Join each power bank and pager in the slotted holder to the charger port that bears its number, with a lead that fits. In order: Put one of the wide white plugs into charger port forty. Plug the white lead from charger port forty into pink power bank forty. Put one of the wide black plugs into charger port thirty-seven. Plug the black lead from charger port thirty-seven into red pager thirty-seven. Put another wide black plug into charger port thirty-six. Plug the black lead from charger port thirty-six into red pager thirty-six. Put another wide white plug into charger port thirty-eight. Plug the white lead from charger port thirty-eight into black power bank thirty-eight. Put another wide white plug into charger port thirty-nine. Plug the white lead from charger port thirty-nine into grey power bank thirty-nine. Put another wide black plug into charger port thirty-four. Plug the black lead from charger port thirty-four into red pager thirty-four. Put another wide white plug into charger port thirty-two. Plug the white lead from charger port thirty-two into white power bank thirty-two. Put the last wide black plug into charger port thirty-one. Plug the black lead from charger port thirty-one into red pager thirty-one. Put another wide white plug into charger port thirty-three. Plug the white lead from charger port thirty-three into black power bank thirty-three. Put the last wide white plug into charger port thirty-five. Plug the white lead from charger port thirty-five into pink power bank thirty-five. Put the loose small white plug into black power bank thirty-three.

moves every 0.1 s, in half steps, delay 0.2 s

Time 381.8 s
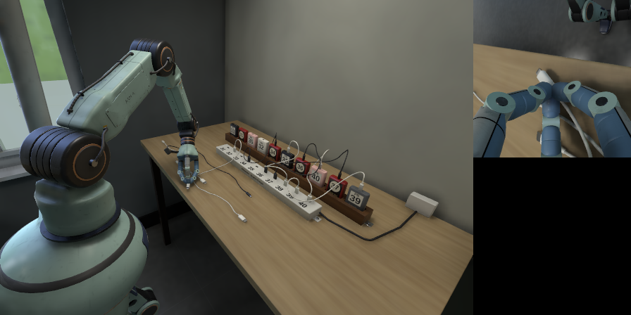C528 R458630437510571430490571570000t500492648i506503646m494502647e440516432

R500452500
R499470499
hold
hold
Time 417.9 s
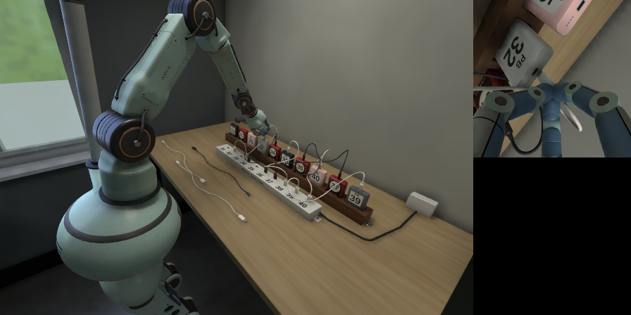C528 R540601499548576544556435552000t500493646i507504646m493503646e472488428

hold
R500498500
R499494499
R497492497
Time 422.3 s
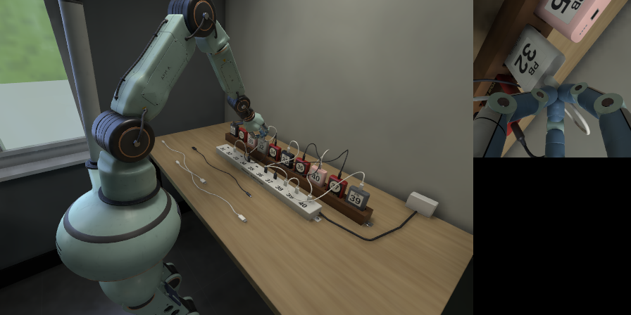C528 R537604497549575545555434551002t500497645i508510647m493509647e472488429

R503514500
R504506501
R506498503
R506494503
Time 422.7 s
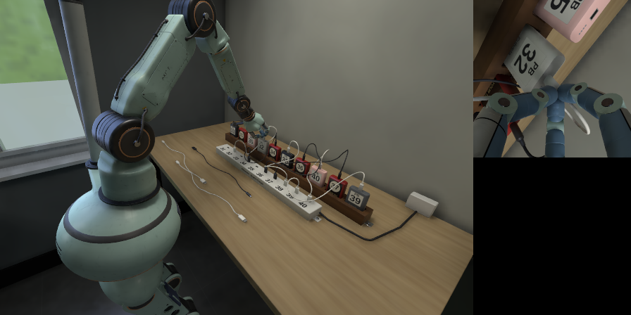C528 R538603497548575545555434551001t500497645i508509647m492508647e472488428

R504494501
hold
Rt500504498m507495496
Rt500505497i492494495m508494495
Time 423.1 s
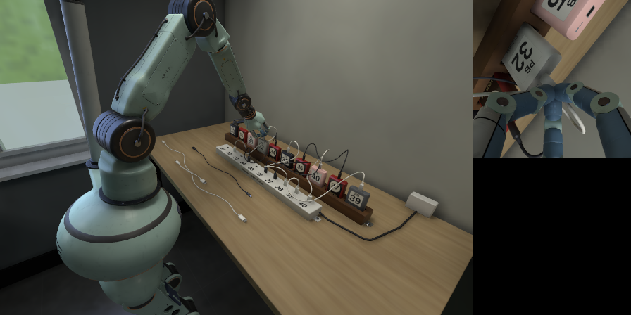C528 R538602497547576544556435552000t500495646i507505647m493505646e472488428

R499504499t500506497i490493494m509493494
Rt500507496i489493493m510493493
Rt500506497i490493494m509493494
Rt500504498i493495496m506495496
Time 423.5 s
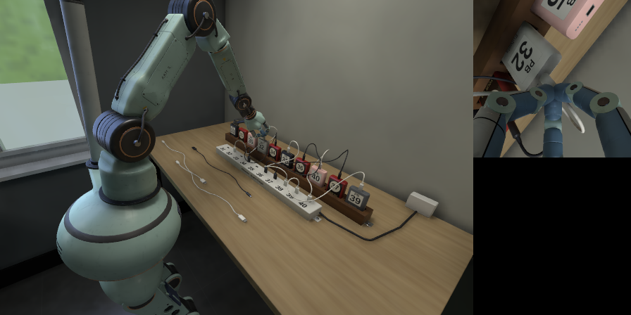C528 R538602497548576544556435552000t500495646i507505646m493505646e472488428

hold
Ri494495496
Rt500500499i496496497m503497497
Rt500494500i502500499m498500499
Rt500491501i506502500m494502500
Rt500492501i506503500
hold
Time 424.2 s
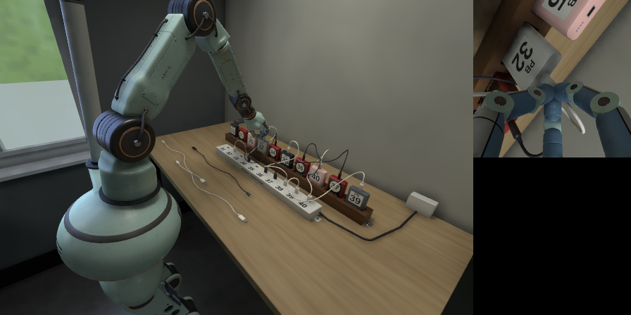C528 R538603497547576544556435552001t500493645i507505646m492505646e472488428

Rm498501501
Ri501500500
hold
R499498499
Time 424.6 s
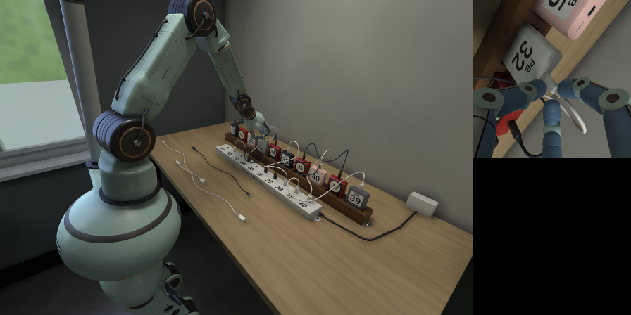C528 R538603497547576544556435552014t500485646i513508646m487507647e472488428

R496492496
R490484493
R484478487
R479466479
R473456473501502501500
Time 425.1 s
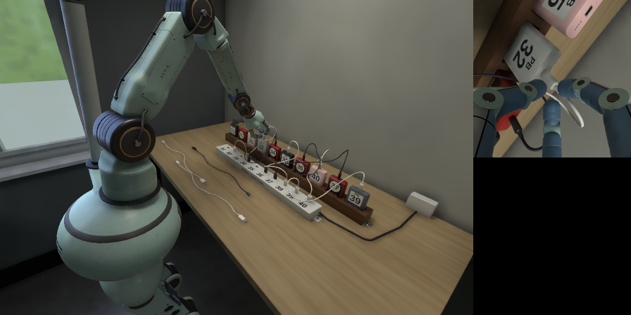C528 R537600496548576544556435552014t500485646i513507646m487507647e471486427

R466444466509510508500
R460438461514518517500
R457436458519524521500
R453442460520524522500
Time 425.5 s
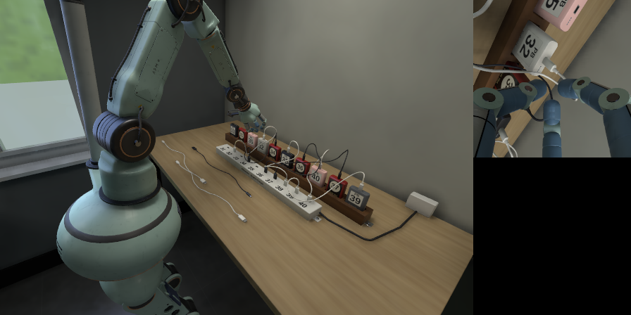C528 R529588489546576545563436544014t500485646i513507646m487507647e461476416

R450454460520524525500
R447464460519522527500
R443472458517522528500
R441478460516520527500
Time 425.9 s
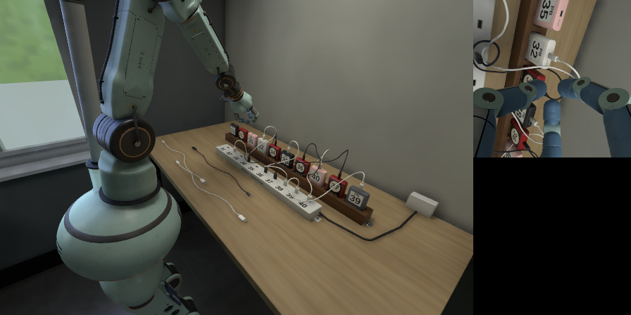C528 R518577480541577549580444521014t500485646i513507646m487507647e450469402

R442486465516520527500
R443492470516520529500
R446498478515518531500
R448504488515518531500
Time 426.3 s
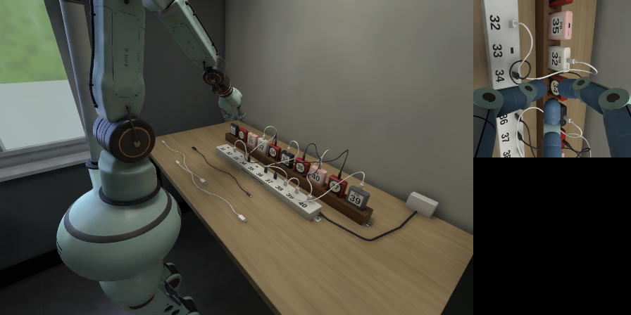C528 R506573474534578553590457504014t500485646i513507646m487507647e442467394

R450510499510518532500
R453516508509516534500
R458522518509514534500
R462526525508512535500
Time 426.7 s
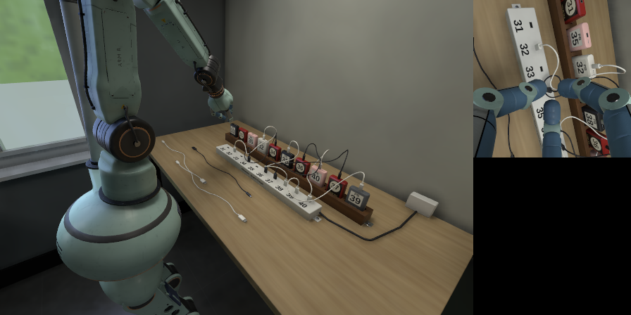C528 R495574472523579556597480488014t500485646i513507646m487507647e438466389

R464530529506512537500
R465532533505514535500
R465534536503514537500
R465534536502514535500
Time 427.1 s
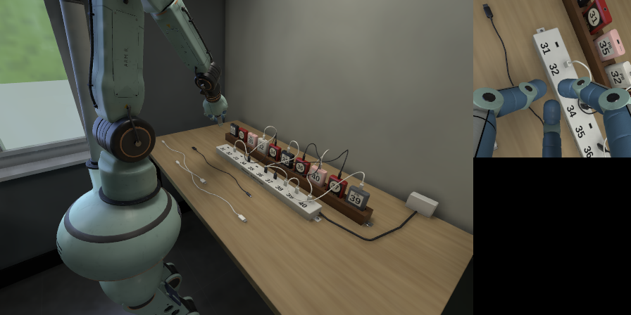C528 R485581478507580559596510476014t500485646i513507646m487507647e443467396

R465534536502514535500
R465534536502514535500
R465534536502514535500
R465534536499514535500
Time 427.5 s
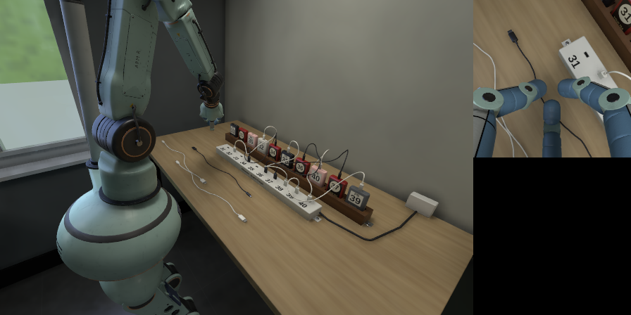C528 R478588485493580560589532467014t500485646i513507646m487507647e449469403

R465536536499514535500
R464538537498516534500
R461546540496516535500
R460552542495514534500
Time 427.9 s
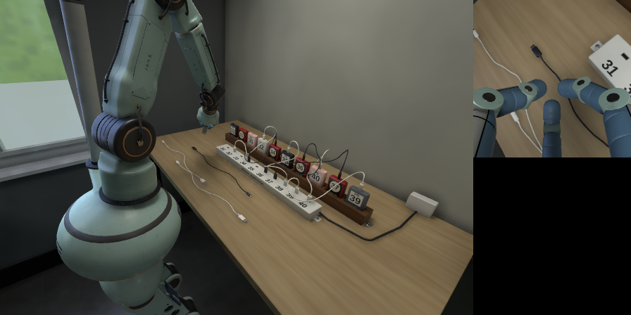C528 R469597494478576561570556456014t500485646i513507646m487507647e457476417

R460564542493512533500
R458576543492510531500
R458588543489506528500
R462586539490504524500
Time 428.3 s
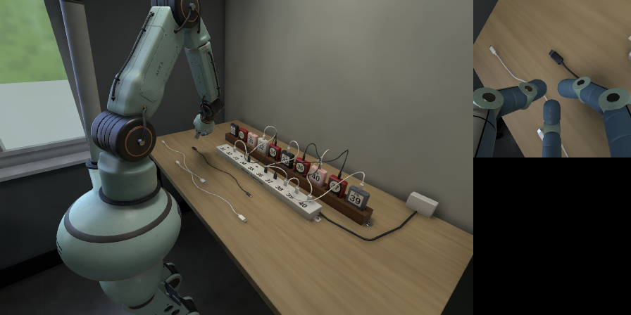C528 R460608502467573560553567448014t500485646i513507646m487507647e462483428

R478554523
hold
R499500499500500500500
hold
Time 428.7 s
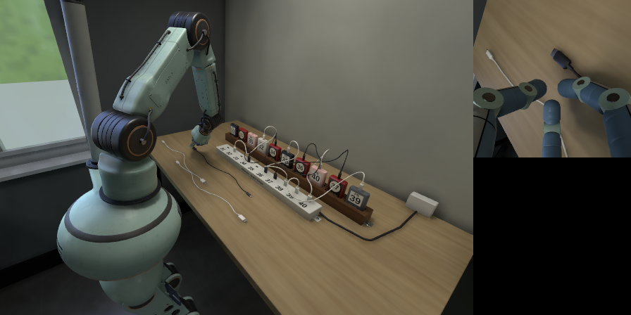C528 R454622509458571557542571443014t500485646i513507646m487507647e467497444

hold
hold
hold
R503526525
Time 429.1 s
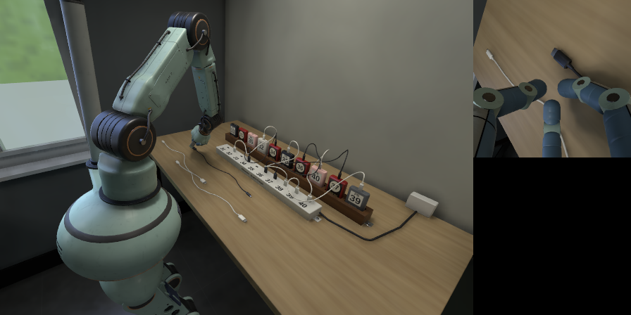C528 R454622509458571557542571443014t500485646i513507646m487507647e467497444

R505550549
R502548541
R497528517
R497514503
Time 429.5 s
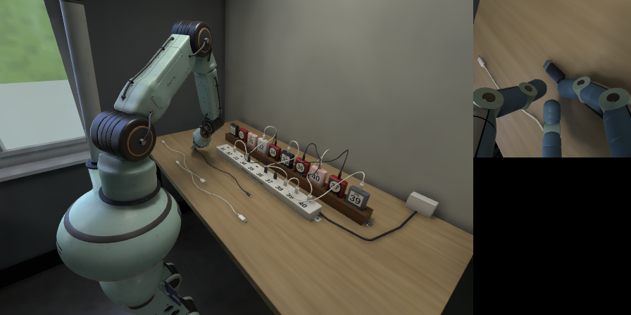C528 R454630516458571557542571443014t500485646i513507646m487507647e468505451

R499510499
R499510501
R499508501
R497504503
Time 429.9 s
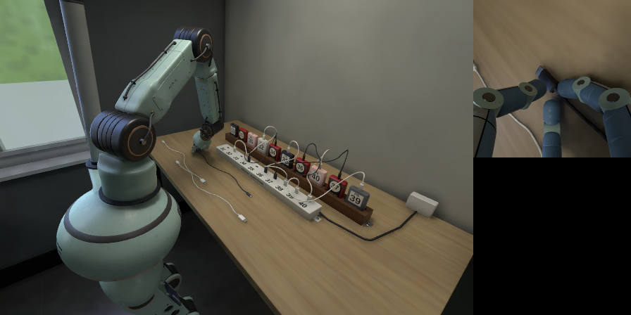C528 R454632516458571557542571443014t500485646i513507646m487507647e468507452

R497500503
R499500504m500501500
R499500504
R499504501
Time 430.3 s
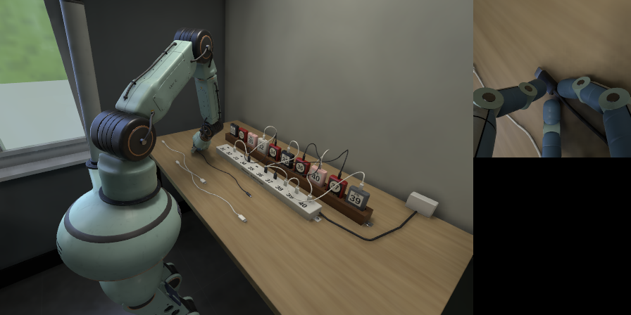C528 R453633517458571557542571443014t500485646i513507646m487507647e468508453

R499506501
hold
Ri500502501m499502501
hold
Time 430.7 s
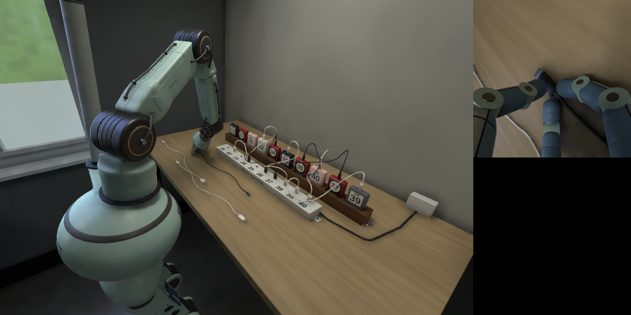C528 R453633517458571557542571443013t500485646i513506646m488506646e468508453

Ri500503501m499503501
Rt500505500i496500501m503500501
R500506503m503499501
R500508503t500505500i496499500m504499500
R501508501t500505500i496499500m504499500
R500508500t500505500i496500501m504500501
Rt500503500i500502501m502501501
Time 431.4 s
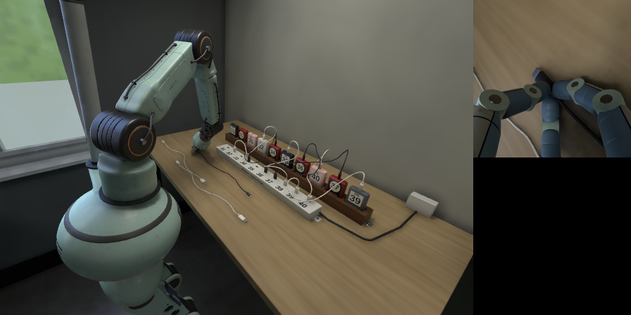C528 R453634518458571557542571443003t500490647i509503646m491503646e468509453

Rt500507496i492498496m509498496
Rt500508496i491498496
Rt500508496
hold
R499504501
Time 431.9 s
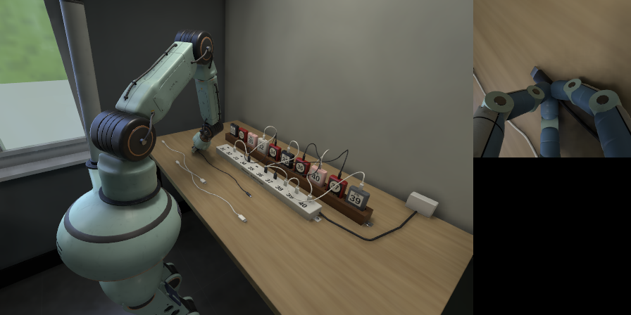C528 R453634517458570557542571443000t500492647i508502646m492502647e468509453

R499500501
R499492501m509498496
R499484501
R500476500
R500466500
R500458500
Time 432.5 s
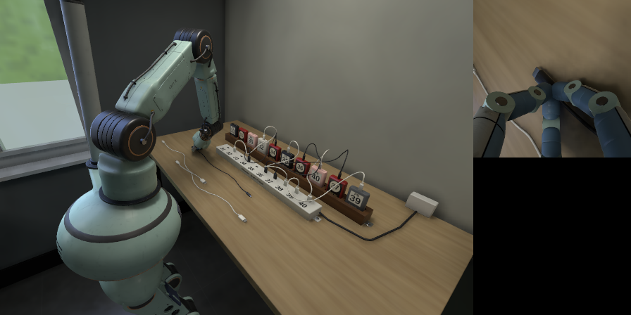C528 R453632518458571557542571443000t500493647i507503647m493503647e468507453

R499452499
R499452499
R500470500
R500490500
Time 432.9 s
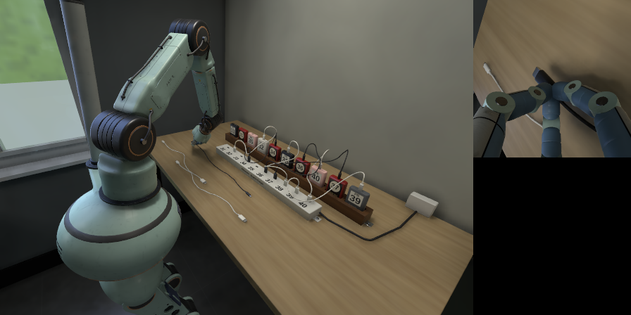C528 R453624518458571557542571443000t500493647i507503647m493503647e465501448

hold
hold
R500500500
hold
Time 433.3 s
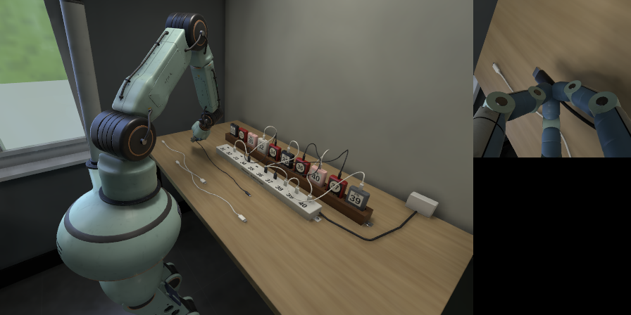C528 R453620518458571557542571443000t500493647i507503647m493503647e464498446

R503494497501494493500
R506484491503488480500
R507476487504484470500
R508472486504480467500
R510474487504480467500
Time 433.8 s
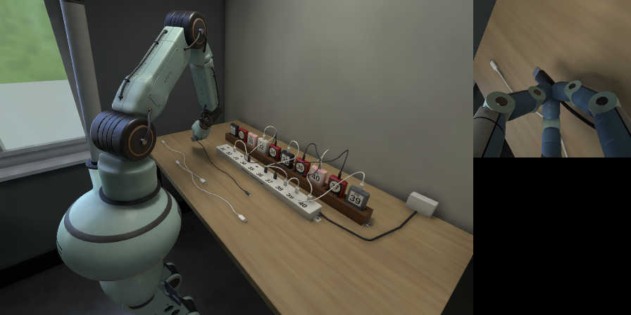C528 R454618517460573556549568445000t500493647i507503647m493503647e463496445

R511476486502480466500
R510478484501480467500
R510476487502480469500
R510478487502480469500
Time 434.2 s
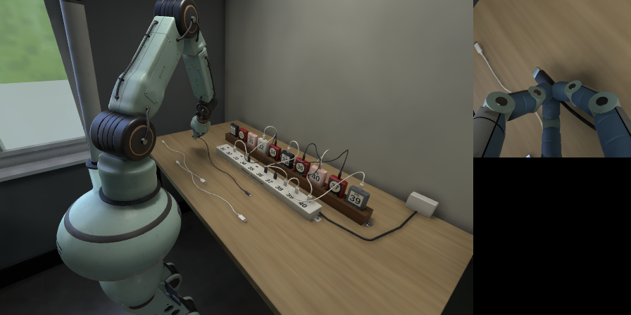C528 R457612513473581553574552458000t500493647i507503647m493503647e457487437

R511480489501480467500
R514482489501480467500
R514484489501480467500
R514484489500480469500
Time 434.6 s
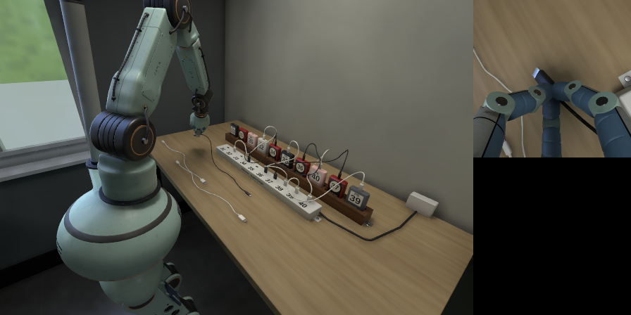C528 R459608511483584551588536469000t500493647i507503647m493503647e454483433

R514486489500480469500
R515488490498480467500
R515488490498480467500
R515488493498480467500
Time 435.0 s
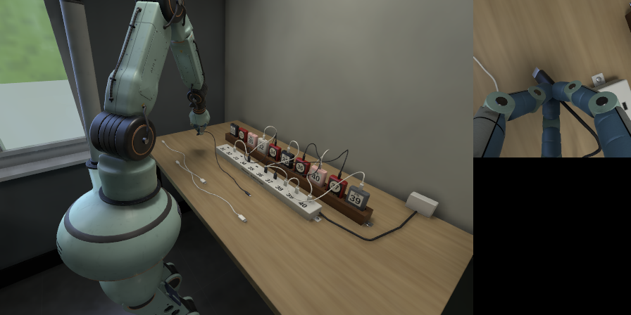C528 R463605508496587550598514484000t500493647i507503647m493503647e451479429

R517490491497480469500
R517492491497482469500
R518490493495482468500
R518492493494480469500
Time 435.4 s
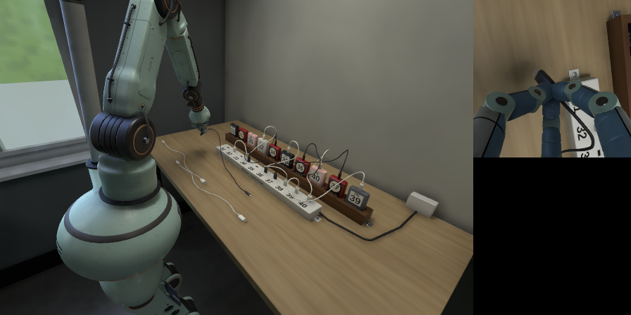C528 R467602506511587548599486501000t500493647i507503647m493503647e448477426

R520494491494480469500
R521496493493482468500
R523496494493482468500
R525500497491482469500
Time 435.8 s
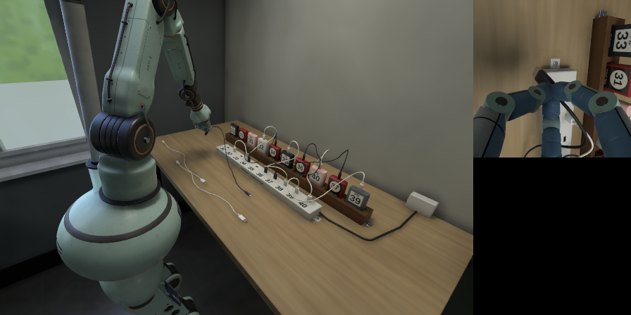C528 R471600504523585548593467514000t500493647i507503647m493503647e446476425

R530504498490482468500
R538514504490484468500
R548526511487486468500
R558544520487490473500
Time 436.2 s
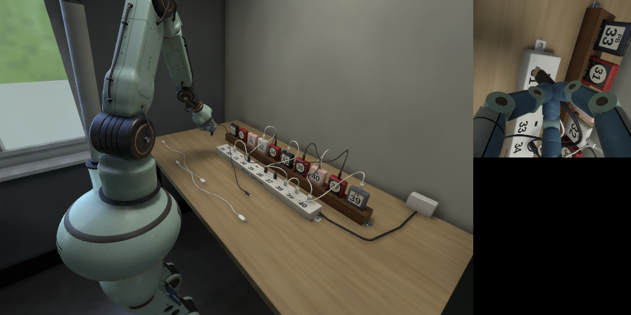C528 R478600504538580546577445531000t500493647i507503647m493503647e446478429

R567560529487494479500
R554552528491498486500
R526526514
R504506501500502497500
